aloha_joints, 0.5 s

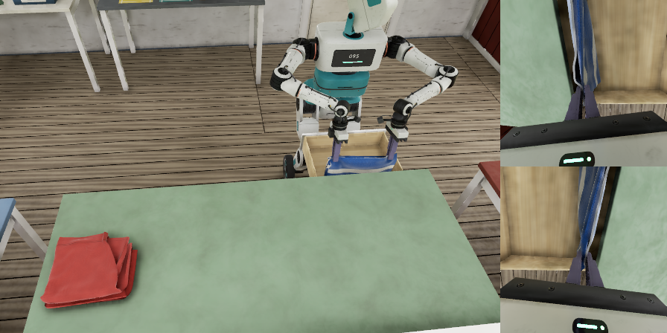R joints 96 30 -103 94 83 -73 -27, 540 -124 846, 23 1 -97, 97 4 23, 10. L joints 92 32 -97 94 79 -77 -24, 543 141 846, 23 1 -97, -97 -5 -23, 7. Torso joints 302. Base. Camera 1686 -621 2125, -66 5 -75, 7 100 1
[1.600, 0.566, -1.701, 1.632, 1.381, -1.352, -0.426, 0.05, 1.670, 0.528, -1.796, 1.634, 1.441, -1.277, -0.476, 0.08, 0.302, 0.000, 0.000, 0.000]

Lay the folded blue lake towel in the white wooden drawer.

[1.591, 0.626, -1.720, 1.817, 1.289, -1.348, -0.294, 0.04, 1.668, 0.584, -1.818, 1.809, 1.340, -1.264, -0.331, 0.04, 0.302, 0.000, 0.000, 0.000]
